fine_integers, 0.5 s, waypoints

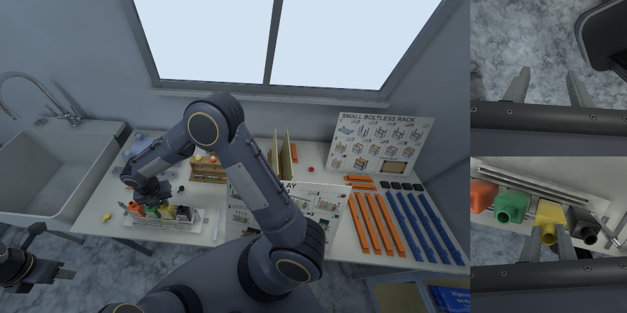R 407 102 148, 0 0 -100, -16 -99 0, 20. L 298 402 183, 0 0 -100, -50 -86 0, 50. Base. Head -25 52. Camera 41 -30 799, 56 -26 -79, -42 -91 0
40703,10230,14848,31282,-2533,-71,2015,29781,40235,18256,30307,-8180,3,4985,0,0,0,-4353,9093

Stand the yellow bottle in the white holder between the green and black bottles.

40648,10273,13626,31282,-2529,-64,1030,29798,40246,18248,30317,-8183,-2,4985,1,-9,1,-4332,9086
